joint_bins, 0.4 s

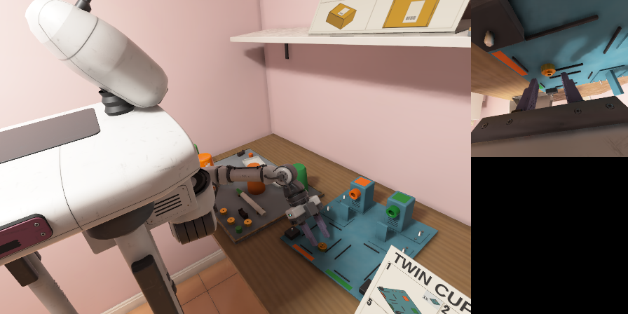R joints -79 75 94 133 -99 -64 37, 590 -76 849, 4 -64 -77, 100 6 0, 43. Torso joints 597. Base. Camera 141 -529 1508, 37 80 -48, 86 -48 -15

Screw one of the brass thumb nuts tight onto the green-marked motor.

130 124 137 127 137 132 128 100 128 128 128 128
